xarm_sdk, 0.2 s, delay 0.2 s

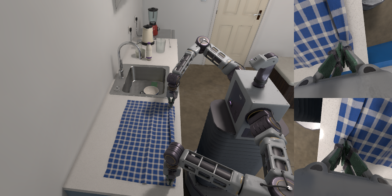R 502 -141 931, 0 1 -100, 100 -1 0, 3. L 501 454 933, 0 1 -100, -100 1 0, 3. Camera 566 908 1844, 9 -77 -64, -99 -11 0
right.set_servo_cartesian([502.4, -140.6, 931.4, -179.8, -0.4, 89.5])
right.set_gripper_position(21)
left.set_servo_cartesian([500.5, 454.1, 932.9, 179.9, 0.4, -90.4])
left.set_gripper_position(22)

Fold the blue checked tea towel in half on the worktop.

right.set_servo_cartesian([494.8, -140.4, 930.7, -179.8, -0.2, 89.6])
right.set_gripper_position(118)
left.set_servo_cartesian([492.6, 454.8, 932.1, 179.8, 0.4, -90.3])
left.set_gripper_position(117)
